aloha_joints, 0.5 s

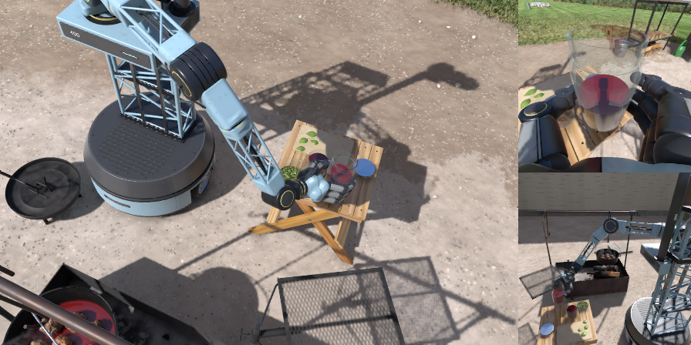R joints -63 84 14 66 80 58 -56, 90 882 672, -79 53 -31, 56 83 0, 85, tips 0 -56 176, 30 51 178, 0 53 178, -30 51 178. Torso joints 475. Camera 1015 890 1937, -53 -17 -83, -41 91 7
[-1.101, 1.469, 0.253, 1.148, 1.393, 1.008, -0.982, 0.56, 0.000, -0.056, 0.176, 0.030, 0.051, 0.178, 0.000, 0.053, 0.178, -0.030, 0.051, 0.178, 0.475]

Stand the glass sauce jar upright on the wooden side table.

[-1.188, 1.637, 0.217, 0.889, 1.349, 1.073, -0.899, 0.46, 0.000, -0.024, 0.171, 0.030, 0.034, 0.176, 0.000, 0.034, 0.176, -0.030, 0.034, 0.176, 0.474]
